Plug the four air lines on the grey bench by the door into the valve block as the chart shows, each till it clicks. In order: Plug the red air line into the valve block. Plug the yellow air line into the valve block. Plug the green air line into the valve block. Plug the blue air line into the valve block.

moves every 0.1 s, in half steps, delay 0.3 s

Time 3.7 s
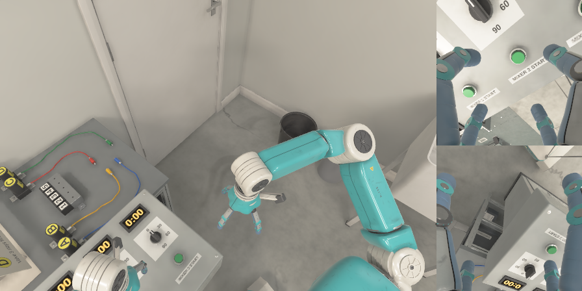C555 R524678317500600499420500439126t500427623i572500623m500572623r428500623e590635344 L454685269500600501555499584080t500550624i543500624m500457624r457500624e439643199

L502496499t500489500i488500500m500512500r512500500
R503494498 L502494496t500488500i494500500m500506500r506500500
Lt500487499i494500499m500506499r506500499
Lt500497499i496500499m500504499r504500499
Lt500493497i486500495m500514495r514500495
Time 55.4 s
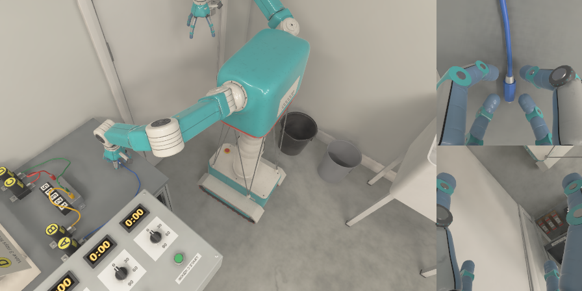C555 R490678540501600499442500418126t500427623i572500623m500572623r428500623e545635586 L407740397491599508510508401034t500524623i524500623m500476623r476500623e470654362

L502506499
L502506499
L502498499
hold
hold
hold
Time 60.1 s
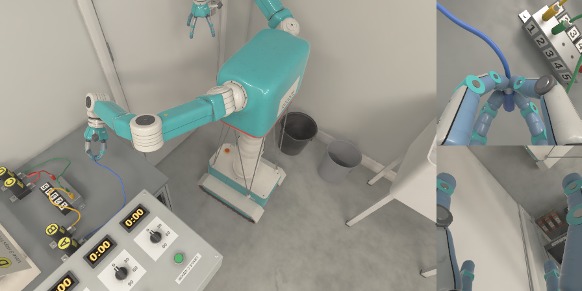C555 R490678540501600499442500418126t500427623i572500623m500572623r428500623e545635586 L389719386480572434451434443010t500508622i509500622m500484622r485500622e452664375

L450490473451534496500t500482488i475500482m500526484r525500484
L449490474452534494500t500484489i478500484m500523486r522500486e490508513
L449488471452536494500t500482488i476500482m500526484r525500484
L450488473453536496500t500486491i481500487m500520488r519500488
L452496472456532496500t500484489i478500484m500523486r522500486
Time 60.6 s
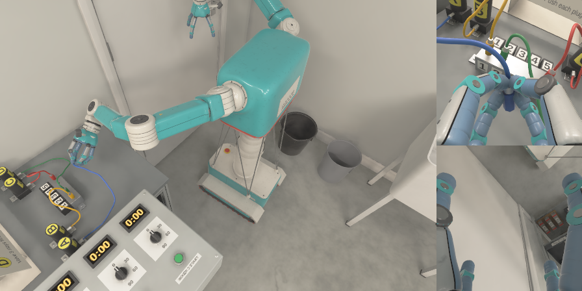C555 R490678540501600499442500418126t500427623i572500623m500572623r428500623e545635586 L374717379458539418436423496010t500508622i509500622m500484622r485500622e448668379

L454512468463526496500t500485490i479500485m500522487r521500487
L462524469475518497500t500483489i477500483m500524485r524500485
L475528474t500481487i474500480m500527482r526500482
L486522483t500485491i480500486m500521488r521500488
L497512492500502500500t500486491i481500487m500520488r519500488
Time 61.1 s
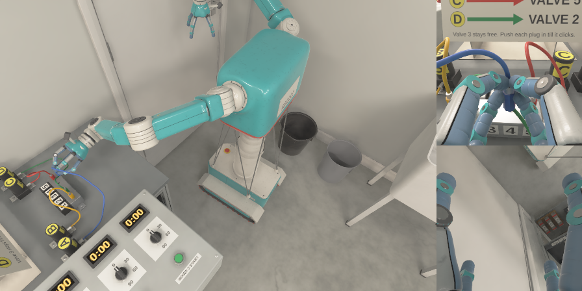C555 R490678540501600499442500418126t500427623i572500623m500572623r428500623e545635586 L360718371438512423438432540010t500508622i509500622m500485622r485500622e447673380

L500502497
hold
hold
hold
hold
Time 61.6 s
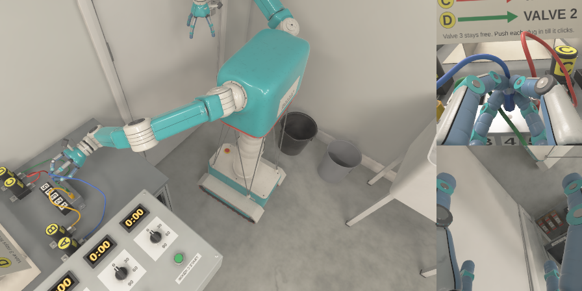C555 R490678540501600499442500418126t500427623i572500623m500572623r428500623e545635586 L358721369437511423439433541011t500509622i509500622m500484622r485500622e446675381

L502496499
hold
L502496499
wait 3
L502500499503500500500
L502504499506500501500
L502508499504500499500
L502508499504500499500
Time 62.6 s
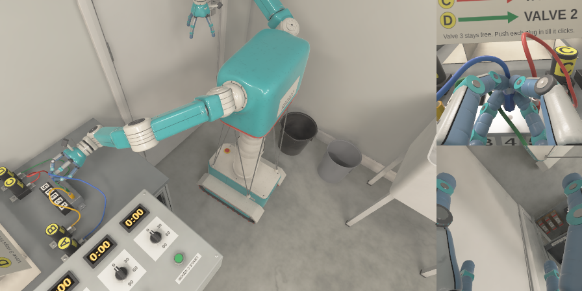C555 R490678540501600499442500418126t500427623i572500623m500572623r428500623e545635586 L358721369437511423439433541011t500509622i509500622m500484622r485500622e446675381

L502508499
L502508499500500500500
L500508500
L500508500
L502510499t500484489i478500484m500523486r522500486
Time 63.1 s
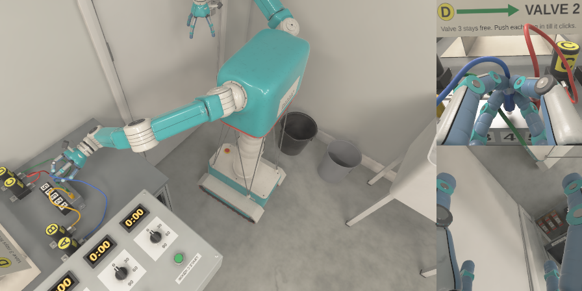C555 R490678540501600499442500418126t500427623i572500623m500572623r428500623e545635586 L359724369437514424438431538011t500509622i509500622m500485622r485500622e446676381

L500512500t500482488i475500482m500525484r525500484
L500516500t500480486i473500479m500528481r527500481
L500518500
L500520500
L500524500
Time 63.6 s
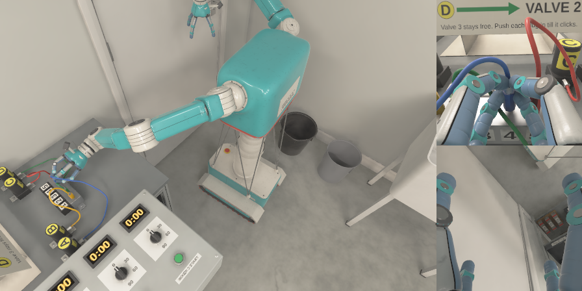C555 R491678540501600499442500418126t500427623i572500623m500572623r428500623e545635586 L359725369437513423439431539010t500508622i509500622m500485622r485500622e445677382

L500528500
L500526500
hold
L498502497500500500500
L499502498500500497500
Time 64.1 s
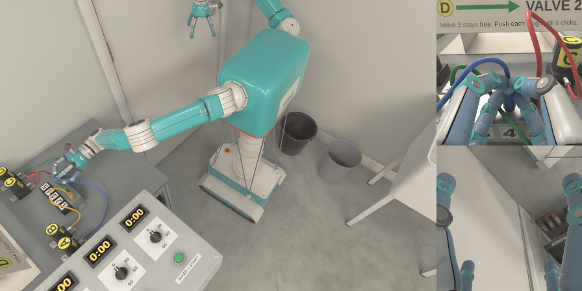C555 R491678541501600499442500418126t500427623i572500623m500572623r428500623e545635586 L359727369437512423439431539010t500509622i509500622m500485622r485500622e445679382

hold
hold
hold
hold
L500502500503502498500
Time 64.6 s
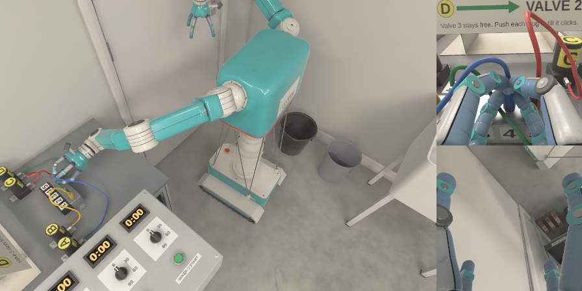C555 R490678540501600499442500418126t500427623i572500623m500572623r428500623e545635586 L358727368437512423439431539010t500508622i508500622m500485622r485500622e445678382

L502498499
L502494499
hold
L500494500t500485491i480500487m500521488r520500488
Lt500486491i481500487m500520489r519500489
Lt500485491i480500486m500521488r521500488
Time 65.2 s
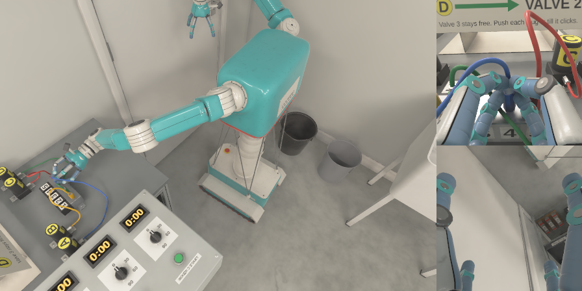C555 R490678540501600499442500418126t500427623i572500623m500572623r428500623e545635586 L358726368437514424438432539010t500508622i508500622m500485622r485500622e446677382

Lt500484490i479500485m500522487r522500487
L503494500t500490493i486500490m500517491r516500491
Lt500503499i500500498m500505498r504500498
L503494500t500511501i511500501m500496501r495500501
Lt500513501i513500502m500495501r494500501
Lt500511501i513500502m500494501r495500501
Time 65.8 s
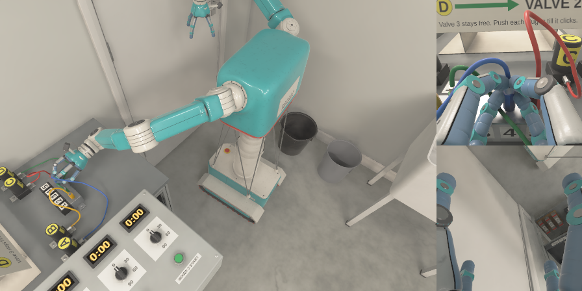C555 R490678540501600499442500418126t500427623i572500623m500572623r428500623e545635586 L359726369437514424438432539011t500509622i509500622m500485622r485500622e446677381

Lt500504500i507500501
Li502500500m500495501r499500500
hold
L503500500r501500500
L502502499
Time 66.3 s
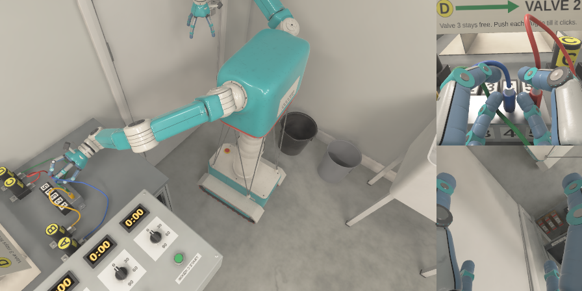C555 R490678540501600499442500418126t500427623i572500623m500572623r428500623e545635586 L359726369437514424438431539028t500522623i521500623m500480623r479500623e446677381

hold
Lm500498501
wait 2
L516498518t500503500i503500500m500495500r497500500
L531496536m500494500
L543490548502500499500r497500500
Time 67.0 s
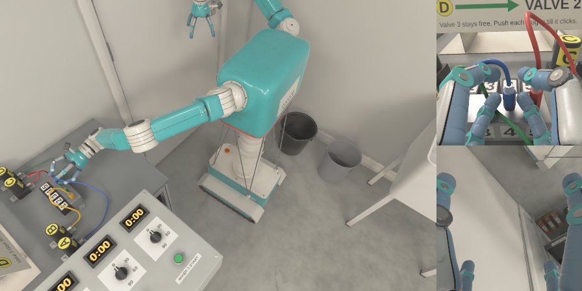C555 R490678540501600499442500418126t500427623i572500623m500572623r428500623e545635586 L359726369437514424438432539029t500521623i521500623m500478623r480500623e446677381

L552482553505498496500t500504500i504500500m500495500r495500500
L558466551509498493500t500512500i512500500m500490500r487500500
L560450547514500489500t500519500i520500500m500483500r480500500
L555440531516500488500t500525500i526500500m500477500r474500500
L544436516516498488500t500522500i524500500m500477500r476500500
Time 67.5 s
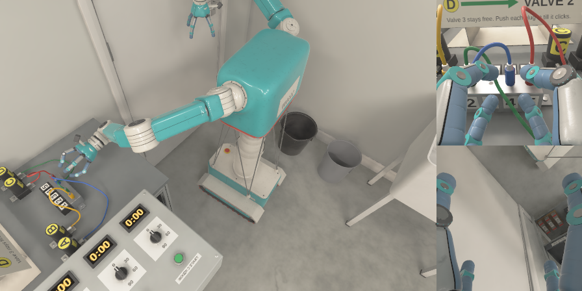C555 R490678540501600499442500418126t500427623i572500623m500572623r428500623e545635586 L369724380437517424437432537040t500526623i525500623m500472623r475500623e448673379

L530446509513498490500
L521464507508500494500
L511480501
Lt500501500
hold
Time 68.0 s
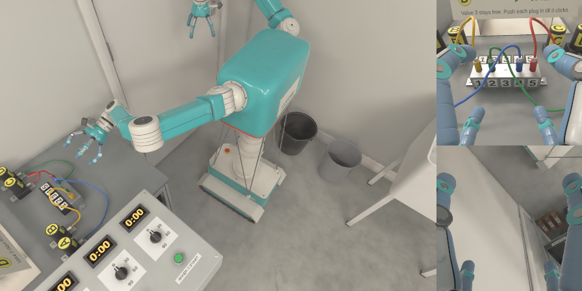C555 R490678540501600499442500418126t500427623i572500623m500572623r428500623e545635586 L381710387440533427430435528097t500555623i555500623m500445624r445500624e454663373

hold
hold
hold
L500496500
hold
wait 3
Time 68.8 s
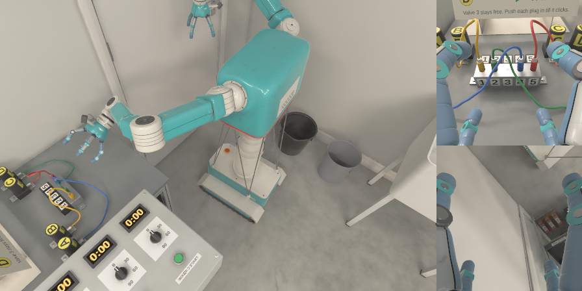C555 R490678540501600499442500418126t500427623i572500623m500572623r428500623e545635586 L382709387440534428430435528100t500557623i556500623m500443623r443500623e455662372

hold
hold
hold
hold
hold
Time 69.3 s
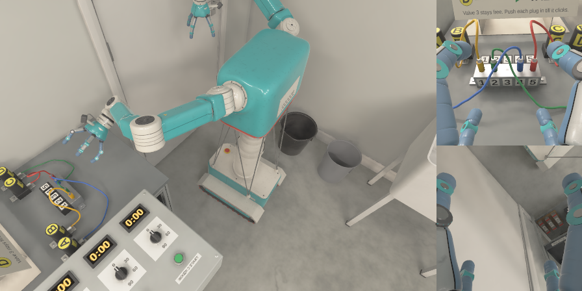C555 R490678540501600499442500418126t500427623i572500623m500572623r428500623e545635586 L382709387440534428430435528100t500557623i556500623m500443623r443500623e455662372

hold
hold
hold
hold
hold
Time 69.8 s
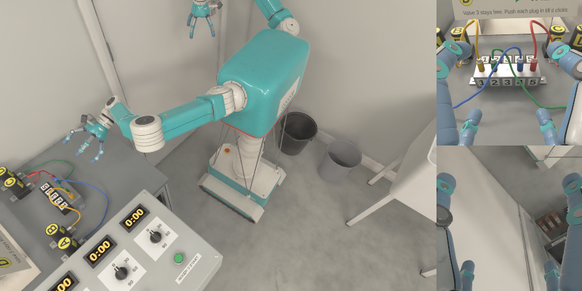C555 R490678540501600499442500418126t500427623i572500623m500572623r428500623e545635586 L382709387440534428430435528100t500557623i556500623m500443623r443500623e455662372

done
